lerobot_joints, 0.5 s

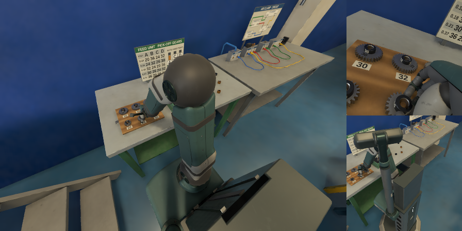R joints -5 9 139 -9 33, 507 68 860, 12 33 -93, 94 -35 0, 16, tips 17 25 107, 17 69 108, 6 44 74. Torso joints 516. Base. Camera 4 133 1462, 53 -33 -78, -53 -85 0
{"j1.pos": -4.8, "j2.pos": 8.9, "j3.pos": 138.7, "j4.pos": -9.1, "j5.pos": 32.5, "grip.pos": 17, "thumb_x.pos": 17.1, "thumb_y.pos": 24.8, "thumb_z.pos": 106.6, "index_x.pos": 17.2, "index_y.pos": 68.6, "index_z.pos": 107.7, "middle_x.pos": 6.3, "middle_y.pos": 43.6, "middle_z.pos": 74.2, "t1.pos": 516.2, "forward.pos": 0.0, "left.pos": 0.0, "turn_left.pos": 0.0}

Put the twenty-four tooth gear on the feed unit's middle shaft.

{"j1.pos": -4.8, "j2.pos": 8.9, "j3.pos": 138.7, "j4.pos": -9.1, "j5.pos": 32.5, "grip.pos": 0, "thumb_x.pos": 18.2, "thumb_y.pos": 34.3, "thumb_z.pos": 103.5, "index_x.pos": 19.1, "index_y.pos": 56.5, "index_z.pos": 103.8, "middle_x.pos": 6.3, "middle_y.pos": 43.6, "middle_z.pos": 71.2, "t1.pos": 516.2, "forward.pos": 0.0, "left.pos": 0.0, "turn_left.pos": 0.0}
